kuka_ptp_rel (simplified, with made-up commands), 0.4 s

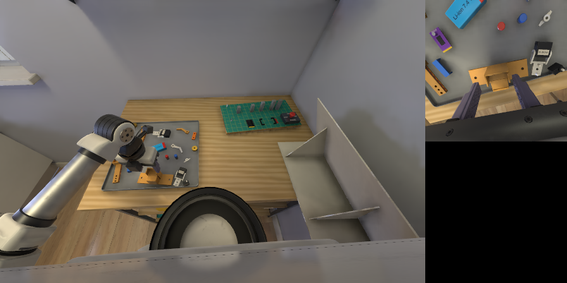R joints -111 89 82 138 86 96 -21, 480 219 87, 1 1 -100, -11 -99 -1, 56. Torso joints 641. Base. Head -3 54. Camera 242 -4 572, 58 -3 -81, -6 -100 0

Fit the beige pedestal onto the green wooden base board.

PTP_REL {A1 -0.03, A2 -0.26, A3 0.75, A4 0.26, A5 0.68, A6 -0.26, A7 0.12}
